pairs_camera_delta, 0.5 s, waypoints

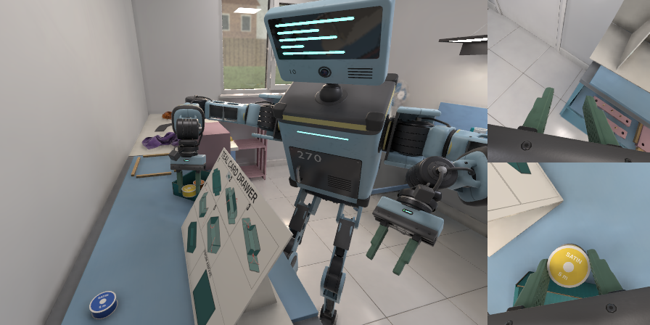R -190 93 826, -2 98 19, -100 -3 6, 50. L 284 198 479, -56 82 -15, -63 -30 71, 40. Base. Camera 509, 1 -92 -38

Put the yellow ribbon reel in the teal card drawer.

R: position x=+74 y=-29 z=+77 rotation rx=+1.8 ry=-12.7 rz=-5.2 grip=-3 | L: position x=+0 y=+0 z=+0 rotation rx=+0.0 ry=+0.0 rz=-0.1 | base forward=+0 left=+0 turn_left=+0.0
